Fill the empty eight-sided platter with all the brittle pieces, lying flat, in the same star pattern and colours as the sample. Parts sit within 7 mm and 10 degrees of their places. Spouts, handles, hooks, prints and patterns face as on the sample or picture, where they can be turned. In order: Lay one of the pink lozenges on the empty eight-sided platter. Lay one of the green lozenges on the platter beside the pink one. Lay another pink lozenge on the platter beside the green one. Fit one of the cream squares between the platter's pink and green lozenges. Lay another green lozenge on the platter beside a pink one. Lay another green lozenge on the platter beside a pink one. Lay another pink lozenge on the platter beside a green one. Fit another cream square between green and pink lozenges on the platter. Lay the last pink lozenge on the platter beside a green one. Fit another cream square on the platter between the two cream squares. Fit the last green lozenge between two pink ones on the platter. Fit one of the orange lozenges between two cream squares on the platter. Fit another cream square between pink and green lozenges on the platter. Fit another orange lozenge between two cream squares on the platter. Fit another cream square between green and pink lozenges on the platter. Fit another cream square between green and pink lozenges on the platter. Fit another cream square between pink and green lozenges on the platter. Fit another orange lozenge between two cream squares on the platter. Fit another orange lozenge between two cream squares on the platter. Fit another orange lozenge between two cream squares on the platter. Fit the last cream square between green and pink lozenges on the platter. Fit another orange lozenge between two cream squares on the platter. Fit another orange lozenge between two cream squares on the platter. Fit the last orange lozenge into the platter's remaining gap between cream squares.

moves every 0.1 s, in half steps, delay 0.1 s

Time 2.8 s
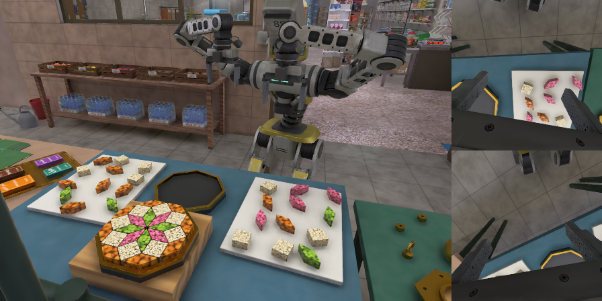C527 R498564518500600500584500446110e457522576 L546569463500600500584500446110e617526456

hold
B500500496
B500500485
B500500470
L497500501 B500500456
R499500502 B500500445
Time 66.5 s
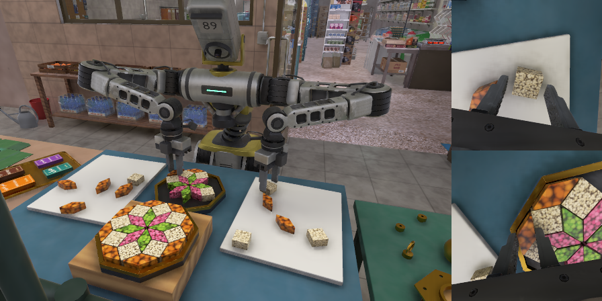C527 R459622447500600500586500450026e395547473 L535623430500600500567500574055e606557441

R500500500500500500510 L500500500500500500480
R500500500500500500505 L500500500
hold
hold
R500496500 L500496500
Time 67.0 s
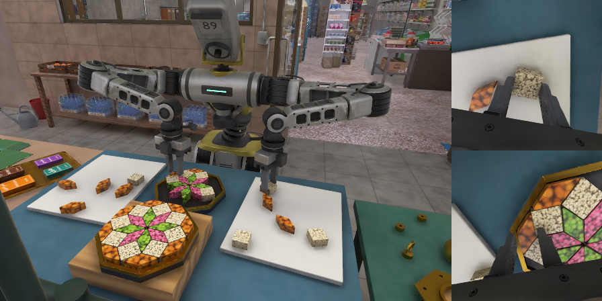C527 R459622447500600500586500450031e394548473 L535623430500600500567500574038e606557441

R498482499 L500480500
R494470499500498500524 L497462501
R483472498 L488460501500496500500e488476493
R469482495500496500500 L474468502501494498500
R453490491500494500500 L451480503500492500500
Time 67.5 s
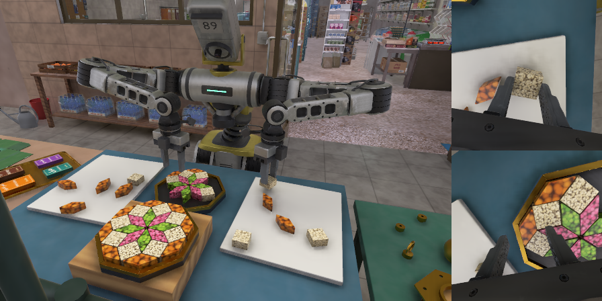C527 R458617447500600500587500451055e393545476 L534617431500600500566500575038e605554440

R444494490e469498538 L429490505500490500500
R440498489500496500500 L418496506500490500500
R440500489500494500500 L410498507500490500500
R440500489499494502500 L410500507499490502500
R442502490499496502500 L410500507499490502500e403482462
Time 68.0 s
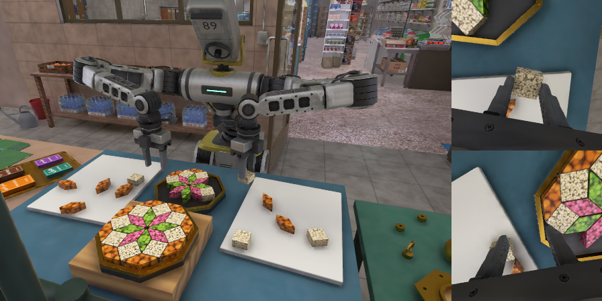C527 R443615445501600500589499455055e385546486 L515614432501600500559499581038e585547426

R446504491502496501500 L412502508500490500500e406486468
R448504491502494501500 L418504506500490500500e413492476
R461504493 L439506504499492502500e437498487
R473504495500498500500 L460506503499494502500e458500494
R488502498 L478504502
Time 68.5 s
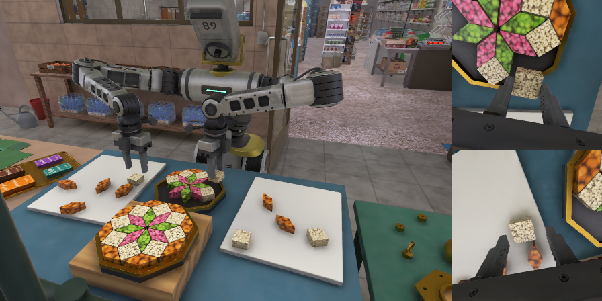C527 R428616442500600500591500459055e379549494 L492615434501600500551500586038e559544419

hold
hold
hold
hold
R500510500 L501512498
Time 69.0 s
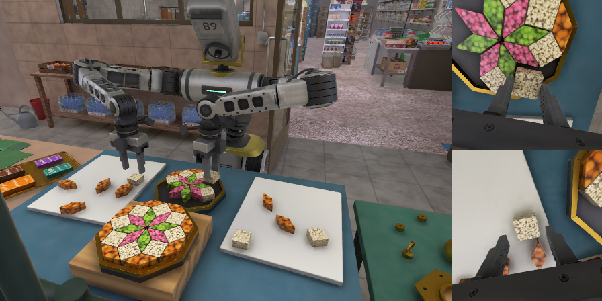C527 R427616442500600500591500459055e379549495 L490616434500600500550500586038e558544418

R500522500 L498526499
R500528500 L496528498
R500526500 L496520498500502500500
R502520501 L498512499
R500510500 L499508502
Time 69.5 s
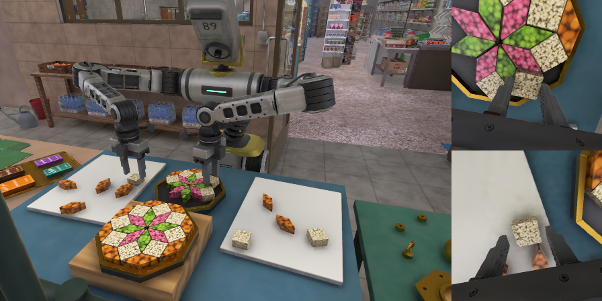C527 R427622442500600500591500459055e379552494 L490621434500600500551500586038e557547418

R500504500
hold
hold
R500500500500500500480 L501500498500500500510
L501500498500500500505
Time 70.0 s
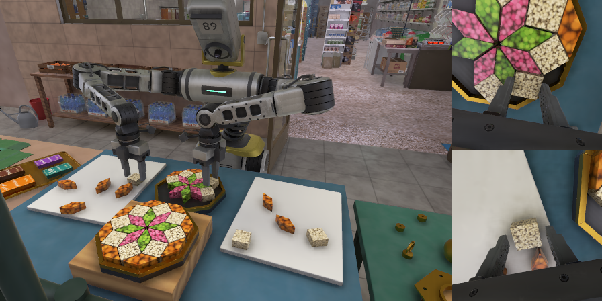C527 R427623442500600500591500459055e379552493 L489622434500600500551500586038e557547417

hold
hold
R500496500 L500496500
R500480500 L500484500
R501462498 L503470495500498500512
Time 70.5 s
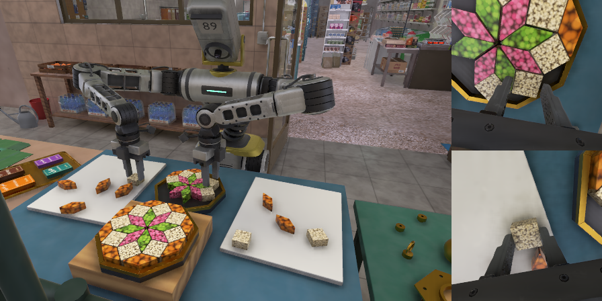C527 R427623442500600500591500459038e379552493 L489622434500600500551500586043e557547417

R506460497e504476500 L511470474500496500500
R513470493500502500500 L518478449500494500500
R526482485500504500500 L527486428500492500500
R536492479500506500500 L532492415500492500500
R544496476 L535494410500492500500
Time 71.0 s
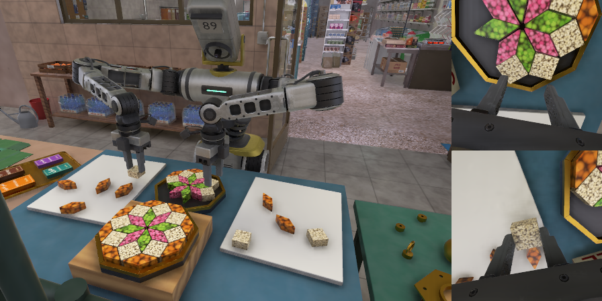C527 R430615440500600500591500458038e381548492 L493615424500600500547500588055e564546419

R548498474498504499500 L535496410500492500500
R548498474498506499500 L535498410500492500500e520506504
R546500473500506500500 L535502410500492500500e512506502
R546500473500504500500 L535504410498492499500e504506500
R546502473500504500500 L534506411498492499500
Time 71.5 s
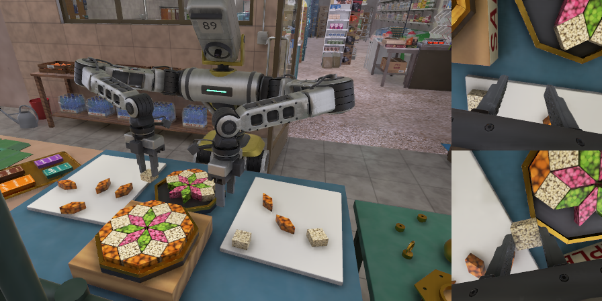C527 R443614433500600500589500453038e389546480 L502614399500600501540500592055e571548420

R545502474500504500500 L532504415498492499500
R542504477500504500500 L529506420500492500500
R532504483498504499500 L523506440500492500500
R523502487 L514506460
L506504480497498501500
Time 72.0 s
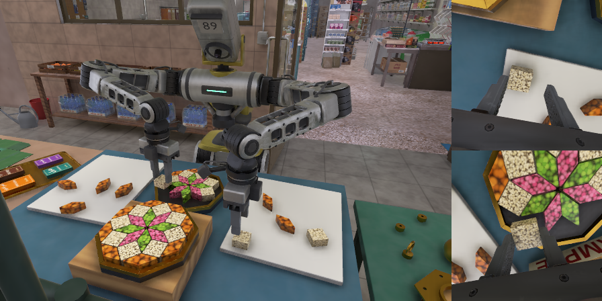C527 R454615426500600500587500450038e398547470 L511616377500600501533499594055e568552419

hold
R500500500
L500498500
hold
hold
R502514501502502501500 L499512502
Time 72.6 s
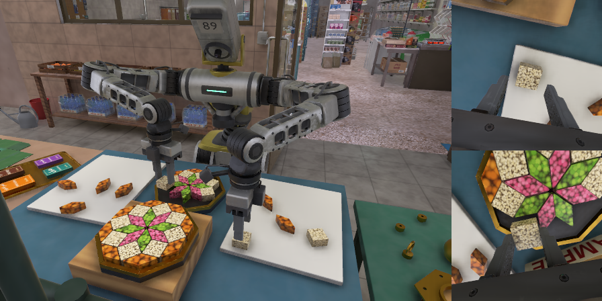C527 R455615425500600499587500450038e399547469 L511616374500600500532500595055e568552418

R502526501e506506494 L501522503
R504528502e506506494 L501528503
R504520502 L501526503
R502512501 L499520502
R500506500 L500512500
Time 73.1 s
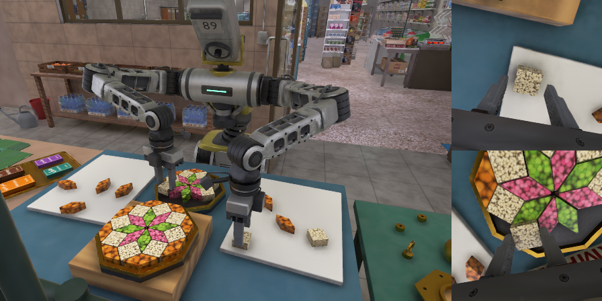C527 R456621426500600500586500449038e400549468 L511622375500600500532500595055e568555418

R500504500
hold
hold
R500500500500500500510 L500500500500500500480
R500500500500500500505
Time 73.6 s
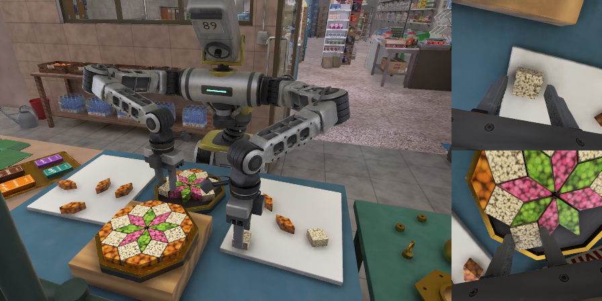C527 R456622426500600500586500449038e400549468 L511623375500600500532500595055e568555418

hold
hold
R500496500 L500496500
R497482501 L500480500
R492470502 L497458501
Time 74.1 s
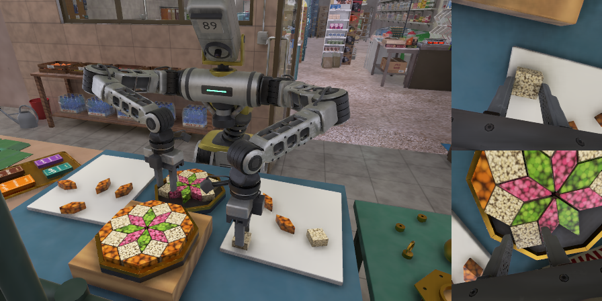C527 R456622426500600500586500449043e400549468 L512623375500600500532500595038e568555418

R473470504500504500500 L490442510500504500500
R447478506500506500500 L479438523500506500500
R423488509500506500500 L462454541501508498500
R410492511500508500500 L447474558501510498500
R406496511500508500500 L436482568500510500500e473476499
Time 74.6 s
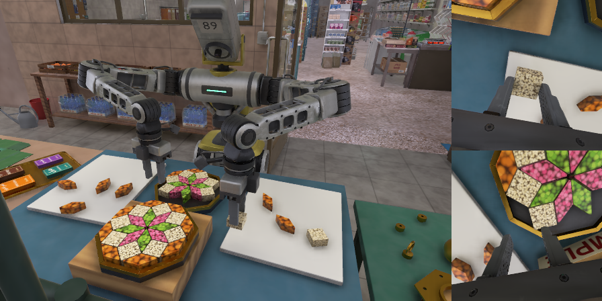C527 R443615427500600500584500445043e390547478 L505609381500600500537500593038e566548419

R406498511500508500500e456500556 L432482572500510500500
R406500511500508500500 L431484574500510500500
R406502511500506500500 L430488576502510501500
R408506510500506500500 L434502573502510501500
R416506509500508500500 L439520567500508500500
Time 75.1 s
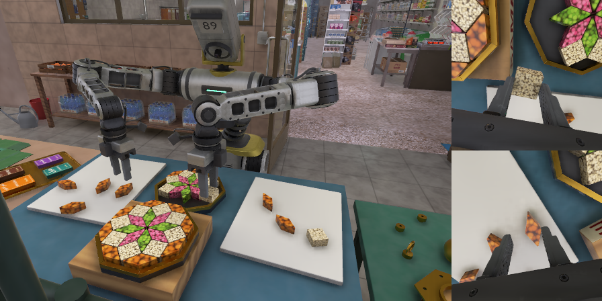C527 R419615430500600500580499440043e381549491 L489606400500600500545500589038e558544418

R434506508501506503500 L452542552500508500500
R457506504501504503500 L469554533
R479504500 L484538517502502501500
L495512504
hold
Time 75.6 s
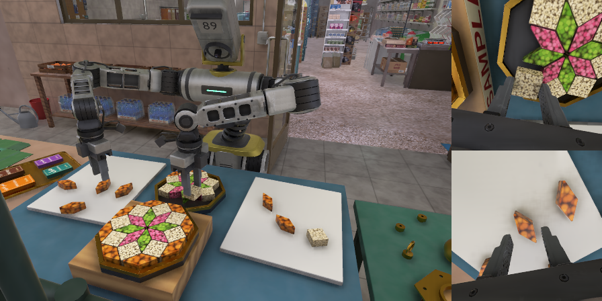C527 R404616432500600500577500436043e377551498 L477615412501600500550500587038e548547417

R502500501
R502502501 L500502500
R500512500500502500500 L499514502
R499522502 L500524504500502500500
R499526502500502500500 L500526504
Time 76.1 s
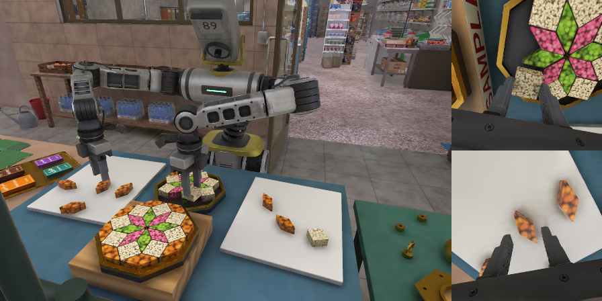C527 R404617432500600500577500436043e377552498 L477617413500600500550500587038e548548417

R500526500 L500520504
R502520501 L500512504
R500510500 L499508502
R500502500
hold
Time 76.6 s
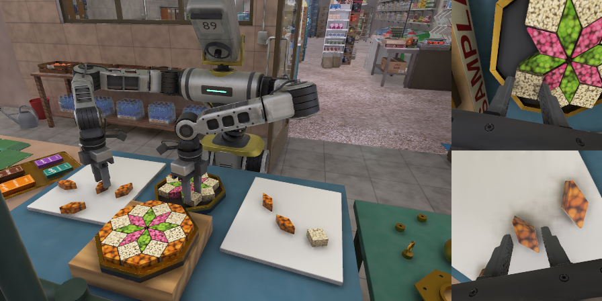C527 R404623433500600500576500435043e377554498 L477622414500600500551500586038e547550417

R500500500500500500480 L501498498500500500510
L500498500500500500505
hold
L500500500
hold
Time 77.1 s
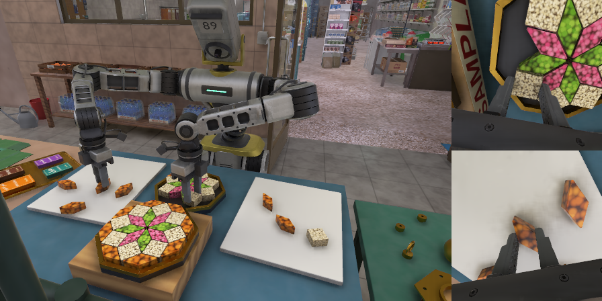C527 R404623433500600500576500435026e377554498 L477622414500600500551500586038e547551417

hold
hold
hold
R500496500e501490503 L500498500
R500480500 L500484500
R503462499 L507468499500502500500e507478504
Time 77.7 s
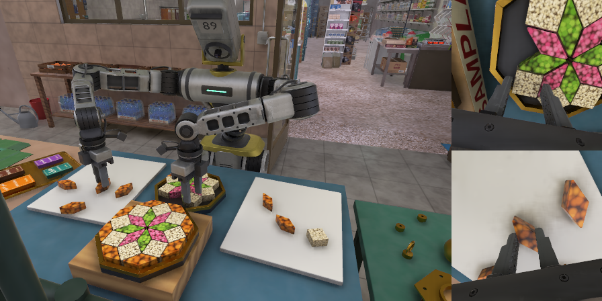C527 R404623433500600500576500435026e377553498 L477622413500600500551500586043e548551417

R513460500500498500500 L530468500500508500500
R527470501500496500500 L556478501500512500500
R552482500500492500500 L580488499500514500500
R572490502500492500500 L594492498500516500500
R585494502500492500500 L598496498500518500500
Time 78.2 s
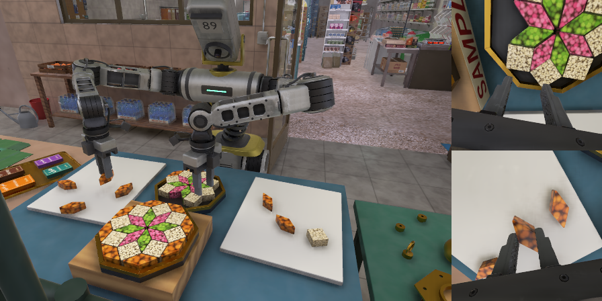C527 R412615433500600500579500439026e379549495 L491615413500600500559500581043e565547419

R591496503500492500500 L600498499500518500500
R594500502500490500500 L600502499501516498500e592506536
R592502502501490498500 L598504498501516498500e587506542
R589504502501492498500 L594506498500516500500
R583506501500492500500e542488452 L587506499500516500500
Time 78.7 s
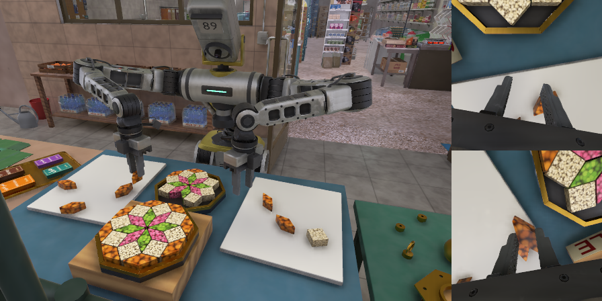C527 R437614433500600500584500446026e388547481 L519615412500600500571500570043e591550429

R565506501500492500500 L568506500501514498500
R543504500 L546506499501510498500
R521504500 L521504500
hold
L500500500
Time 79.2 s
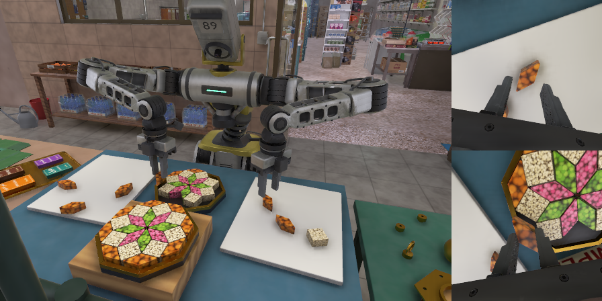C527 R450616433500600500586500449026e394546475 L532616412500600500577500563043e600553435

hold
R500502500500498500500 L500502500
R500512500 L500512500
R499524502 L499522502500502500500
R502526501 L497526501
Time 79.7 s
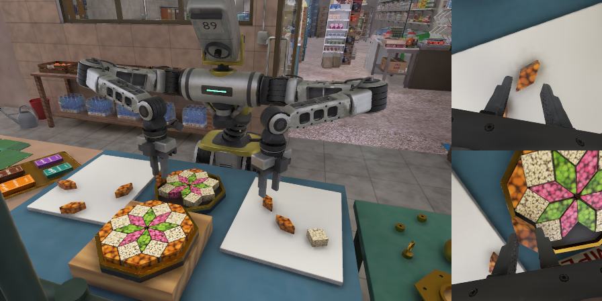C527 R450617433500600500586500450026e393547474 L532618412500600500577500563043e600553435

R503520499 L498526499
R503514499 L500520500
R502508501 L500510500
R500504500
hold
